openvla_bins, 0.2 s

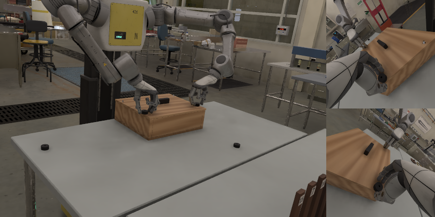R -78 6 1311, -8 95 32, 86 -9 50, 35, tips 14 25 134, 26 76 135, 7 76 135, -10 44 71. L 174 -31 1515, -12 95 29, 86 -4 51, 35, tips 14 -25 133, 25 -76 135, 7 -76 135, -11 -43 71. Base. Camera 529, 10 -95 -30

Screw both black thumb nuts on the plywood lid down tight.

128 128 128 128 128 128 66 129 131 128 128 125 128 128 124 128 128 128 128 128 128 128 128 128 128 70 128 126 128 128 131 128 128 132 128 128 128 128 128 128 128
